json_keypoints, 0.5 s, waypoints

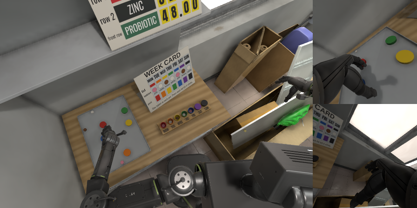R 419 -314 372, 0 0 -100, 100 0 0, 81, tips 13 -10 103, 18 89 104, 3 90 105, -11 90 102, -24 88 86. L 340 573 71, 0 -1 -100, -79 -61 1, 64, tips 12 -1 105, 20 -78 105, 5 -78 106, -8 -34 56, -18 -33 50. Base. Camera 122 282 1009, 39 0 -92, -6 -100 -3
{"right": {"points": [419.4, -313.6, 491.7, 368.8, -313.5, 371.8, 469.4, -313.6, 371.6], "thumb": [12.6, -10.4, 103.3], "index": [17.7, 89.0, 104.3], "middle": [3.3, 89.6, 105.3], "ring": [-10.5, 89.9, 102.2], "little": [-23.7, 87.9, 85.8]}, "left": {"points": [340.0, 573.6, 190.8, 306.8, 546.8, 71.0, 373.1, 598.4, 70.5], "thumb": [12.3, -1.0, 104.5], "index": [20.1, -77.7, 105.3], "middle": [5.0, -77.7, 105.5], "ring": [-8.1, -33.9, 55.6], "little": [-17.9, -32.7, 49.6]}, "base": [0.0, 0.0, 0.000]}

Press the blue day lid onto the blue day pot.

{"right": {"points": [419.7, -313.4, 491.8, 369.0, -313.2, 371.9, 469.6, -313.3, 371.6], "thumb": [12.5, -10.3, 103.3], "index": [17.8, 89.0, 104.3]}, "left": {"points": [319.5, 648.5, 151.8, 289.8, 618.9, 31.7, 349.6, 678.0, 31.8], "thumb": [12.3, -1.2, 104.5], "index": [19.6, -77.6, 105.2], "middle": [5.0, -78.2, 105.4], "ring": [-8.2, -33.9, 55.7], "little": [-17.8, -32.7, 49.7]}, "base": [0.1, -0.2, 0.000]}
